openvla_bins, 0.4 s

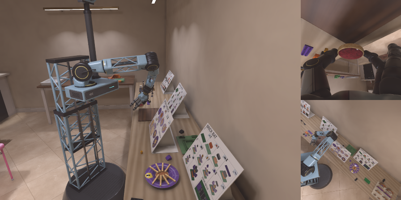R -114 55 1966, -36 69 63, -71 23 -67, 73, tips 0 -50 176, 30 111 168, 0 47 178, -30 111 168. Base. Camera 792, -2 -94 -34

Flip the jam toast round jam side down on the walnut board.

130 116 125 118 166 158 98 128 128 128 128 128 128 128 128 128 128 128 128 128 128 128
